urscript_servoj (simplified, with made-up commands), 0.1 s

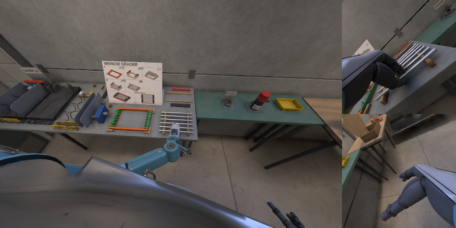R joints -30 73 -52 123 -45 -73 -136, 212 -399 923, 84 22 -49, 0 -91 -42, 96, tips 15 -12 123, 21 106 124, 4 106 125. L joints 6 9 -46 87 -53 -60 82, 449 108 873, 42 11 -90, -87 -22 -44, 8, tips 15 -34 125, 25 -57 126, 6 -57 126. Torso joints 461. Base. Head 18 52. Camera 98 24 1511, 58 19 -79, 32 -95 0
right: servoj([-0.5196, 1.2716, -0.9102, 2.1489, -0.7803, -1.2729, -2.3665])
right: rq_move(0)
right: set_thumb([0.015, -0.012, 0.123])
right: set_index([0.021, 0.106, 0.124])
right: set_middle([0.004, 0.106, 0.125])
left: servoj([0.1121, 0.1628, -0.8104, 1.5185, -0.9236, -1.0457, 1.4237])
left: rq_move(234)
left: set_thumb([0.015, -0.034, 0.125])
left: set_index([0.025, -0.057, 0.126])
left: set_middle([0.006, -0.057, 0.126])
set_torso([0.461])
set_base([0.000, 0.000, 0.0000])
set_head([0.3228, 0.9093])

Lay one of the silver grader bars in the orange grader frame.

left: servoj([0.1120, 0.1629, -0.8107, 1.5173, -0.9232, -1.0454, 1.4242])
left: rq_move(255)
left: set_thumb([0.016, -0.045, 0.121])
left: set_index([0.023, -0.053, 0.124])
left: set_middle([0.006, -0.054, 0.123])
set_base([0.000, 0.000, 0.0001])
set_head([0.3208, 0.9091])
